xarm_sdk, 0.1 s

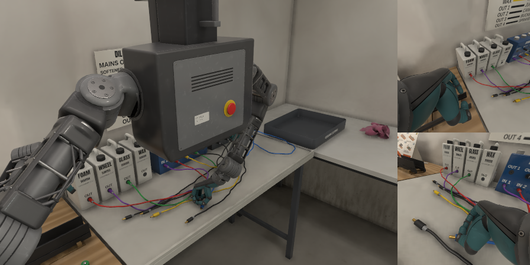R 186 -183 1, -10 39 -92, 97 23 -1, 0, tips 25 42 103, 19 53 109, 7 44 74, -10 40 66. L 301 274 248, -20 -41 -89, -98 8 18, 11, tips 17 -29 106, 17 -66 108, 7 -43 74, -10 -40 66. Base. Camera -588 515 789, 68 -62 -39, -69 -73 -3
right.set_servo_cartesian([185.9, -183.4, 1.0, -179.2, -23.6, 102.8])
right.set_gripper_position(0)
right.move_thumb(24.7, 42.0, 102.6)
right.move_index(19.2, 52.9, 109.4)
right.move_middle(6.7, 43.6, 73.6)
right.move_ring(-9.8, 40.2, 66.0)
left.set_servo_cartesian([301.2, 274.1, 248.4, 168.6, -24.4, -89.7])
left.set_gripper_position(94)
left.move_thumb(16.9, -28.9, 106.2)
left.move_index(17.4, -65.5, 107.7)
left.move_middle(6.7, -43.3, 74.0)
left.move_ring(-10.0, -40.4, 65.9)
base.move(0.0, 0.0, 0.0)

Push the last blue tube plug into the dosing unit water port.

right.set_servo_cartesian([183.7, -185.4, 10.0, -179.9, -23.2, 103.0])
right.set_gripper_position(4)
right.move_thumb(18.7, 44.0, 102.6)
right.move_index(21.2, 42.9, 102.4)
right.move_middle(6.7, 43.6, 71.6)
right.move_ring(-9.8, 40.2, 64.0)
left.set_servo_cartesian([300.5, 273.7, 248.6, 168.5, -24.4, -89.7])
left.set_gripper_position(97)
left.move_thumb(16.5, -28.9, 106.3)
left.move_index(17.2, -65.4, 107.6)
left.move_middle(6.7, -43.7, 73.5)
left.move_ring(-10.0, -40.4, 65.4)
base.move(0.0, 0.1, 0.0)
